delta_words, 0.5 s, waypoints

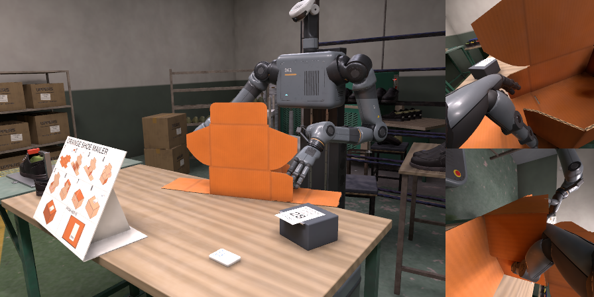R -31 405 1376, -19 72 -66, 96 1 -27, 1, tips 15 25 123, 23 41 121, 6 44 123, -13 47 121. L 246 391 1275, -41 90 12, 39 6 92, 96, tips 17 12 122, 29 -106 123, 6 -107 125, -18 -107 121. Base. Camera 1239, -1 21 98, 100 4 0

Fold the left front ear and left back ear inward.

R down 8 away 1 tipnear 1 close 1t502510498i500501500m500499499r500501500 L right 35 down 3 near 30 tipaway 2 ccw 12 tipleft 5t500500500i500501501r500500500 B500500500
